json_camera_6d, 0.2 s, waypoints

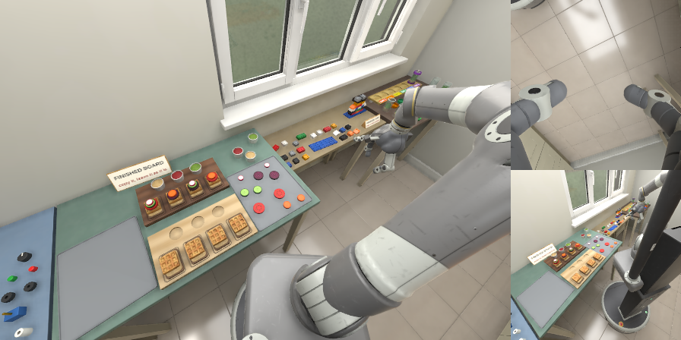R 482 -35 783, 0 59 81, -3 -81 59, 62, tips 0 -44 169, 30 123 159, 0 42 172, -30 122 159. Base. Camera 778, 0 -61 -79
{"arm": {"position": [0.482, -0.035, 0.783], "rotation": [-0.999, 0.028, -0.020, -0.034, -0.807, 0.590], "gripper": 0.062, "thumb": [0.000, -0.044, 0.169], "index": [0.030, 0.123, 0.159], "middle": [0.000, 0.042, 0.172], "ring": [-0.030, 0.122, 0.159]}, "base": [0.000, 0.000, 0.000]}

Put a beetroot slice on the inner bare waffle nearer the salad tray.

{"arm": {"position": [0.482, -0.035, 0.783], "rotation": [-0.999, 0.027, -0.021, -0.034, -0.807, 0.589], "gripper": 0.063, "thumb": [0.000, -0.044, 0.169], "index": [0.030, 0.125, 0.156], "middle": [0.000, 0.042, 0.172], "ring": [-0.030, 0.126, 0.156]}, "base": [0.028, 0.001, 0.068]}
